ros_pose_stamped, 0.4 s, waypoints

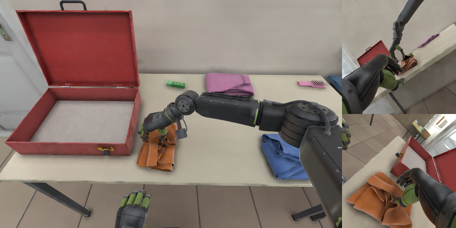R 458 68 69, 1 7 -100, 2 100 7, 39, tips 15 21 124, 21 75 125, 4 75 126, -12 75 122, -28 77 109. L 241 78 43, 71 -13 -69, -69 11 -72, 18, tips 15 -31 124, 21 -63 125, 4 -63 125, -13 -64 122, -28 -66 109. Base. Head 0 48. Camera 101 1 612, 67 0 -74, 0 -100 0
right_pose: {position: {x: 0.4577, y: 0.0678, z: 0.0690}, orientation: {x: 0.009, y: 0.999, z: 0.036, w: 0.004}}
right_gripper: {position: 0.0386}
right_thumb: {thumb_x: 0.0154, thumb_y: 0.0211, thumb_z: 0.1241}
right_index: {index_x: 0.0213, index_y: 0.0746, index_z: 0.1255}
right_middle: {middle_x: 0.0041, middle_y: 0.0747, middle_z: 0.1255}
right_ring: {ring_x: -0.0125, ring_y: 0.0749, ring_z: 0.1218}
right_little: {little_x: -0.0279, little_y: 0.0768, little_z: 0.1090}
left_pose: {position: {x: 0.2409, y: 0.0784, z: 0.0428}, orientation: {x: -0.594, y: 0.703, z: -0.303, w: 0.247}}
left_gripper: {position: 0.0177}
left_thumb: {thumb_x: 0.0153, thumb_y: -0.0306, thumb_z: 0.1240}
left_index: {index_x: 0.0210, index_y: -0.0631, index_z: 0.1252}
left_middle: {middle_x: 0.0038, middle_y: -0.0634, middle_z: 0.1251}
left_ring: {ring_x: -0.0126, ring_y: -0.0635, ring_z: 0.1219}
left_little: {little_x: -0.0280, little_y: -0.0655, little_z: 0.1088}
base: {forward: 0.0000, left: 0.0000, turn_left: 0.000}
head: {pan: 0.001, tilt: 0.837}

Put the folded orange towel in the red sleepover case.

right_pose: {position: {x: 0.4469, y: 0.0386, z: 0.0936}, orientation: {x: 0.010, y: 0.998, z: 0.055, w: 0.001}}
right_gripper: {position: 0.0400}
right_thumb: {thumb_x: 0.0154, thumb_y: 0.0199, thumb_z: 0.1241}
right_index: {index_x: 0.0213, index_y: 0.0753, index_z: 0.1258}
right_middle: {middle_x: 0.0037, middle_y: 0.0749, middle_z: 0.1250}
right_little: {little_x: -0.0278, little_y: 0.0770, little_z: 0.1090}
left_pose: {position: {x: 0.2406, y: 0.0782, z: 0.0428}, orientation: {x: -0.594, y: 0.703, z: -0.303, w: 0.247}}
left_gripper: {position: 0.0179}
left_thumb: {thumb_x: 0.0154, thumb_y: -0.0304, thumb_z: 0.1240}
left_index: {index_x: 0.0210, index_y: -0.0632, index_z: 0.1251}
left_middle: {middle_x: 0.0039, middle_y: -0.0632, middle_z: 0.1251}
left_ring: {ring_x: -0.0126, ring_y: -0.0640, ring_z: 0.1219}
left_little: {little_x: -0.0279, little_y: -0.0656, little_z: 0.1087}
base: {forward: 0.0002, left: 0.0000, turn_left: 0.000}
